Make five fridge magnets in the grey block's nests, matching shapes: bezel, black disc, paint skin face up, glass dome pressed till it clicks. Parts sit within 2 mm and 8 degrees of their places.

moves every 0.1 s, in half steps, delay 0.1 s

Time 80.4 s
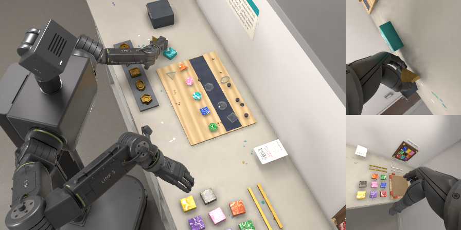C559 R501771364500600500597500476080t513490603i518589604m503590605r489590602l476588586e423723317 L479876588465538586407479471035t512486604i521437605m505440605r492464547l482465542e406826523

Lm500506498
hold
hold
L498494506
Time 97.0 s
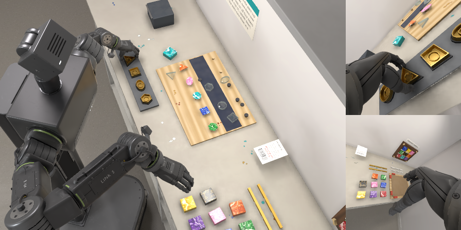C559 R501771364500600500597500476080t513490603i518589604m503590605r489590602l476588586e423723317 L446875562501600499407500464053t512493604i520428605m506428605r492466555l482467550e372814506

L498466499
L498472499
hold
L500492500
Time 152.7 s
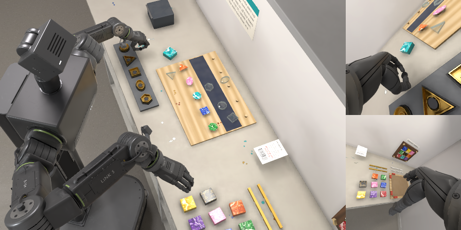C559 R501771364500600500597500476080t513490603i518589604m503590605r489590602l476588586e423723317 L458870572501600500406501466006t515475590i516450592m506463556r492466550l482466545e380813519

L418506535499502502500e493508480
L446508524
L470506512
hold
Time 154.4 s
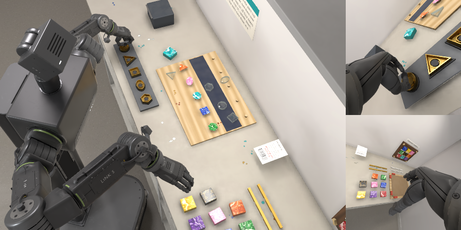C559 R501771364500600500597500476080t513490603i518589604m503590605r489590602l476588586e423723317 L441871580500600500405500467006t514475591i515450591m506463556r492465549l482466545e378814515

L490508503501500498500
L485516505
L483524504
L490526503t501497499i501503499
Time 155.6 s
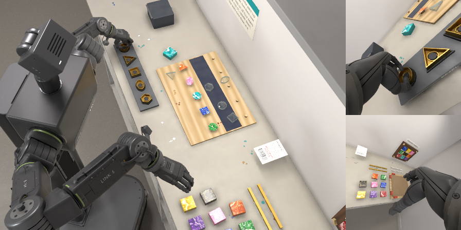C559 R501771364500600500597500476080t513490603i518589604m503590605r489590602l476588586e423723317 L439876580501600500405501467011t514477591i515445591m506464559r492466551l482466546e379816514

Lr500500502
Lr500500502l500500501
Ll500500501
Ll500501502
L503488497
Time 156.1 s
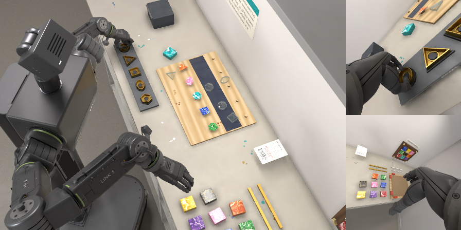C559 R501771364500600500597500476080t513490603i518589604m503590605r489590602l476588586e423723317 L439876580501600500405501467011t514477591i514444591m506464562r492466555l482467549e379816514

L509470493
L532462478500504500500t499506499i499494500
L561468459500510500500t499509501i499491500
L589482440500516500500i499493500
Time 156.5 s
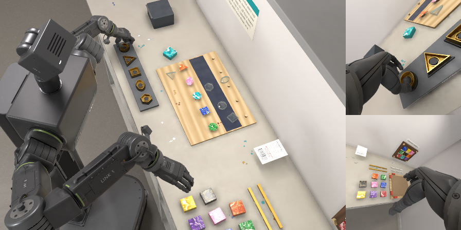C559 R501771364500600500597500476080t513490603i518589604m503590605r489590602l476588586e423723317 L444872578500600500405500469018t514482591i514439591m506463562r492466556l482467550e378815514

L610492426500518500500t500504500
L619496419500518500500t500501499
L624498417500518500500
L624498417500518500500
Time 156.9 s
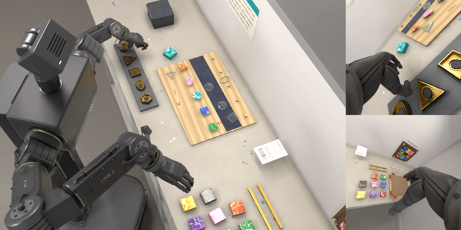C559 R501771364500600500597500476080t513490603i518589604m503590605r489590602l476588586e423723317 L459871567500600500403500477024t513486591i513436591m506463562r492466556l482467550e381817515

L624498417501518498500
L624496417499518497500
L622496416499518497500e576538510
L623496419498518499500e584538511
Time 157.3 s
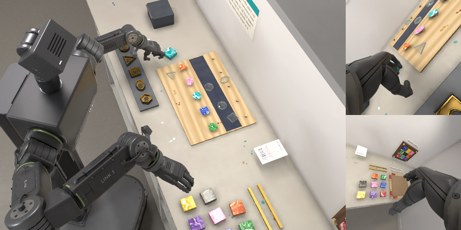C559 R501771364500600500597500476080t513490603i518589604m503590605r489590602l476588586e423723317 L479871554500600500401500487024t513486591i513436591m506463562r492466556l482467550e390822517

L621498418500518500500
L623498419500518500500
L621498418501518498500
L616500422501518498500
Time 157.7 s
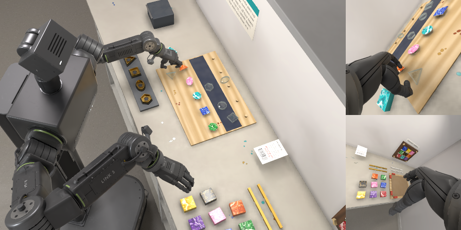C559 R501771364500600500597500476080t513490603i518589604m503590605r489590602l476588586e423723317 L502871539500600500400500498024t513486591i513436591m506463562r492466556l482467550e408829519

L604506429501516498500
L582514443500512500500
L552528464498508499500
L526528482
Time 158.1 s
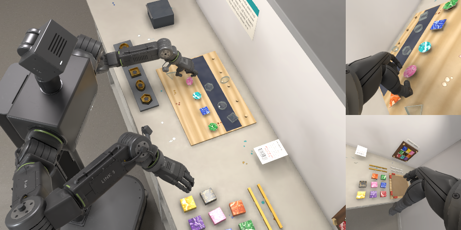C559 R501771364500600500597500476080t513490603i518589604m503590605r489590602l476588586e423723317 L515873530499600501400499505024t513486591i513436591m506463562r492466556l482467550e418831519

L509520493
L501510496
hold
hold
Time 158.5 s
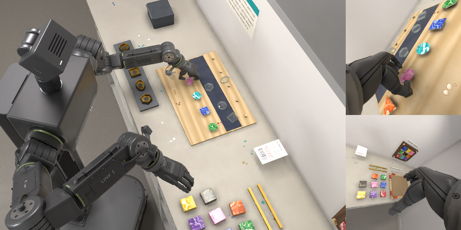C559 R501771364500600500597500476080t513490603i518589604m503590605r489590602l476588586e423723317 L518876529500600500400500507024t513486591i513436591m506463562r492466556l482467550e422832518

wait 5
L496498500
hold
hold
hold
L498502499
L500508500
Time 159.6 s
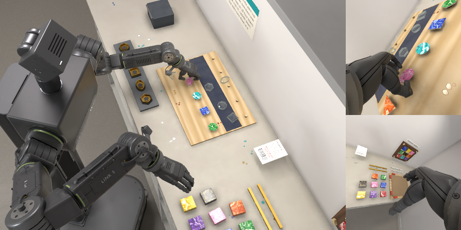C559 R501771364500600500597500476080t513490603i518589604m503590605r489590602l476588586e423723317 L517876529500600500400500507024t513486591i513436591m506463562r492466556l482467550e422832518

L500512500
L500514500t500497500i500503500
L499512502t501495500i501505500
L497508501503500499500
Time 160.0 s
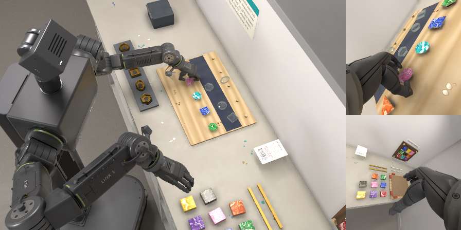C559 R501771364500600500597500476080t513490603i518589604m503590605r489590602l476588586e423723317 L518878529500600500400500507023t513485591i513436591m506463562r492466556l482467550e422832518

Lt500497500i500505500
Li500505500
Lt500498500i500505500
Lt500501499i500501499
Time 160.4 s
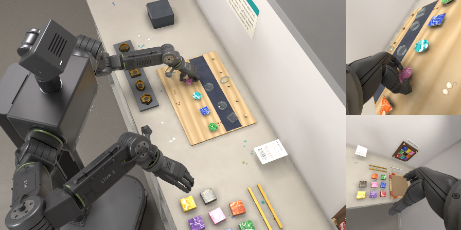C559 R501771364500600500597500476080t513490603i518589604m503590605r489590602l476588586e423723317 L518879529500600501400500507016t514481591i514442592m506463562r492466556l482467550e422832518

Lt500497498i500503498m500500499r500500498l501499498
Lm500500497
Lt501495499i501504499r500500497l501500498
Li501505499m500500497l500500498
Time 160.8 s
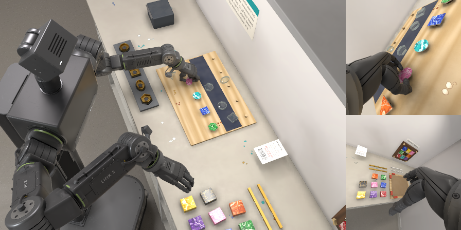C559 R501771364500600500597500476080t513490603i518589604m503590605r489590602l476588586e423723317 L518879529500600501400500507015t514481590i514442591m506463561r492466554l482467549e422832518

Lt500497499m500500497r500500498l500500498
Lr500500498l500500498
L498498499m500500497r500500498l500500498
L498494499
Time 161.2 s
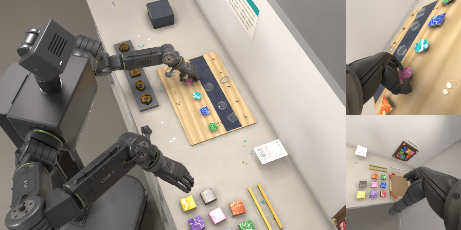C559 R501771364500600500597500476080t513490603i518589604m503590605r489590602l476588586e423723317 L518879529500600501400500507015t514481591i514442592m506463557r492466552l482467546e422832518

L496484499m500499498r499499498l500499498
L494466500
L475454497500496500500
L450452496500488500500
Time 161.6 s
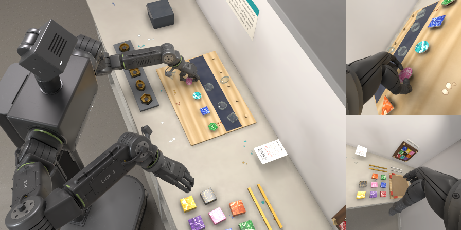C559 R501771364500600500597500476080t513490603i518589604m503590605r489590602l476588586e423723317 L517877529500600501400500507016t514481591i514442592m506463554r491465549l482466544e421832518

L417464492500480500500e423504471
L390478490498474499500
L372490487498470499500
L361498488500468500500e368482443
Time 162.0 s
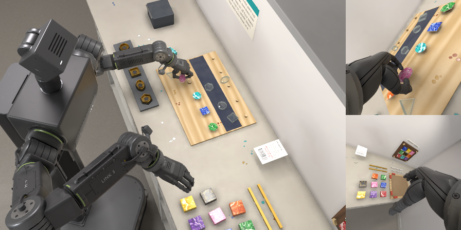C559 R501771364500600500597500476080t513490603i518589604m503590605r489590602l476588586e423723317 L507871528501600501400501498016t514481591i514442592m506462554r491465549l482466544e411832515

L358500486500468500500e359458461
L358500486500468500500e356432479
L361500488500470500500e366422476
L372498487498472499500
